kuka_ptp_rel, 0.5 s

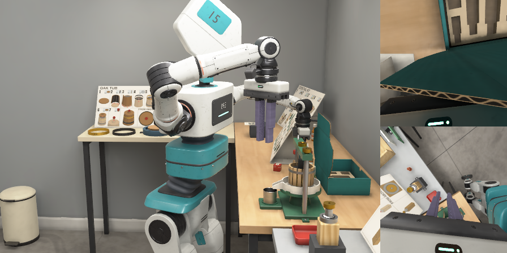R joints 149 53 -124 94 -57 104 -33, 410 -330 352, 0 -1 -100, -93 38 -1, 22. L joints 114 89 -123 113 -93 81 -135, 354 446 54, 0 0 -100, 36 -93 0, 31. Torso joints 385. Base. Camera 782 -1581 679, -43 88 -22, 90 44 -1

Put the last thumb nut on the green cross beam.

R: PTP_REL {A1 0.04, A2 0.04, A3 0.00, A4 0.06, A5 0.00, A6 0.01, A7 0.03}
L: PTP_REL {A1 2.23, A2 2.23, A3 3.52, A4 1.45, A5 1.31, A6 5.69, A7 0.30}
L: GRIP(0.4)
